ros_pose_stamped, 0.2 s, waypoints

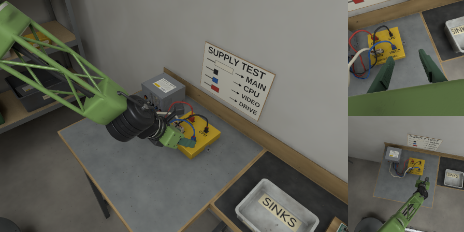R 1037 -130 162, 68 18 -71, 36 -93 11, 62. Base. Camera 851 -580 727, 22 68 -69, 96 -30 2
pose: {position: {x: 1.0370, y: -0.1303, z: 0.1624}, orientation: {x: -0.906, y: -0.188, z: -0.378, w: 0.019}}
gripper: {position: 0.0618}
base: {forward: 0.0000, left: 0.0000, turn_left: 0.000}

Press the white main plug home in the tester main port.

pose: {position: {x: 1.0462, y: -0.1104, z: 0.1674}, orientation: {x: -0.915, y: -0.177, z: -0.350, w: -0.093}}
base: {forward: 0.0002, left: -0.0005, turn_left: 0.000}
